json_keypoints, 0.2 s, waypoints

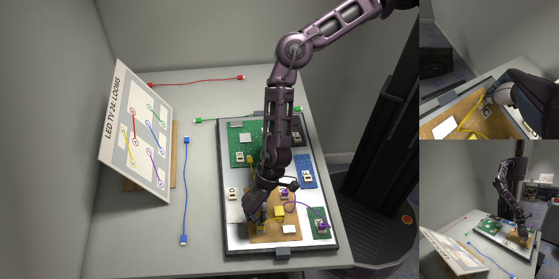R 591 -251 102, 6 32 -94, 88 -47 -11, 0, tips 13 35 106, 14 45 106, 1 41 105, -9 36 47, -18 35 43. Base. Camera 1019 -71 1040, -50 -38 -78, -55 83 -6
{"arm": {"points": [583.6, -290.1, 215.3, 581.8, -246.7, 103.0, 599.3, -256.1, 100.9], "thumb": [13.5, 35.3, 105.7], "index": [13.8, 44.8, 106.0], "middle": [1.5, 41.5, 104.6], "ring": [-8.8, 35.8, 47.1], "little": [-18.2, 34.6, 42.9]}, "base": [0.0, 0.0, 0.000]}

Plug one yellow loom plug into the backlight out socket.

{"arm": {"points": [583.4, -290.3, 211.6, 581.4, -247.0, 99.3, 598.9, -256.4, 97.1], "thumb": [14.8, 57.8, 96.6], "index": [18.2, 22.6, 96.2], "middle": [-0.3, 45.7, 106.8], "ring": [-8.5, 35.6, 47.2], "little": [-17.9, 34.6, 42.8]}}
